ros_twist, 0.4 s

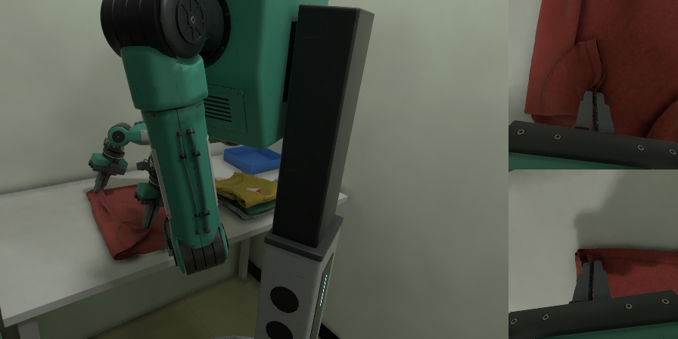R 636 -100 28, 26 31 -92, -30 -88 -38, 4. L 349 -20 33, 18 23 -96, -34 -90 -28, 4. Base. Camera -286 667 603, 38 -84 -38, -89 -44 9

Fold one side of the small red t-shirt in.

right_twist: {linear: {x: -0.018, y: -0.029, z: -0.005}, angular: {x: -0.09, y: 0.03, z: -0.04}}
right_gripper: {position: 0.028}
left_twist: {linear: {x: -0.019, y: -0.029, z: -0.005}, angular: {x: -0.04, y: 0.01, z: -0.01}}
left_gripper: {position: 0.028}
cmd_vel: {linear: {x: 0.000, y: 0.000}, angular: {z: 0.000}}
